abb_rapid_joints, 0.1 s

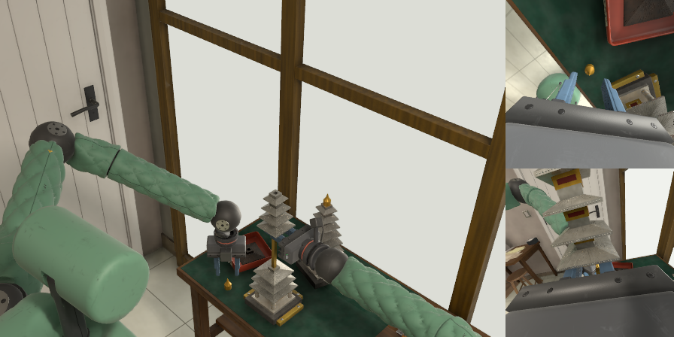R joints 87 52 -99 118 -135 -12 -143, 731 -7 297, 28 96 0, 96 -28 0, 25. L joints 104 37 -123 109 93 -64 99, 724 140 71, 0 0 -100, 50 -86 0, 46. Torso joints 645. Camera -350 -586 1314, 71 42 -56, 51 -86 -1
T_ROB_R: MoveAbsJ [87.1,51.7,-99.1,117.8,-134.8,-11.7,-143.1], vmax, fine, tool0;
T_ROB_R: g_MoveTo 25.4;
T_ROB_L: MoveAbsJ [104.3,37.1,-122.6,109.3,92.9,-63.9,98.6], vmax, fine, tool0;
T_ROB_L: g_MoveTo 46.0;
Set_torso [644.9];

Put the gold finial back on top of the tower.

T_ROB_R: MoveAbsJ [86.7,50.4,-98.4,116.5,-134.7,-11.3,-143.2], vmax, fine, tool0;
T_ROB_R: g_MoveTo 15.7;
T_ROB_L: MoveAbsJ [104.2,37.1,-122.6,109.4,92.6,-63.8,98.8], vmax, fine, tool0;
